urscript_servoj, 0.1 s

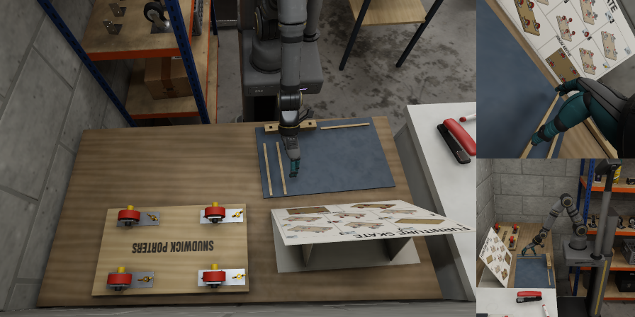R joints -9 22 -2 134 10 -14 -12, 453 47 61, 2 -7 -100, 99 12 1, 81, tips 13 -11 103, 20 89 104, 5 89 105. Torso joints 587. Base. Camera 844 -85 890, -44 -4 -90, 1 100 -5
servoj([-0.1584, 0.3855, -0.0427, 2.3351, 0.1695, -0.2416, -0.2017])
rq_move(0)
set_thumb([0.013, -0.011, 0.103])
set_index([0.020, 0.089, 0.104])
set_middle([0.005, 0.089, 0.105])
set_torso([0.587])
set_base([0.000, 0.000, 0.0000])

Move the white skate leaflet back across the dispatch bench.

servoj([-0.1495, 0.5313, -0.0112, 2.3155, 0.1388, -0.3675, -0.1886])
set_thumb([0.013, -0.011, 0.104])
set_middle([0.005, 0.090, 0.105])
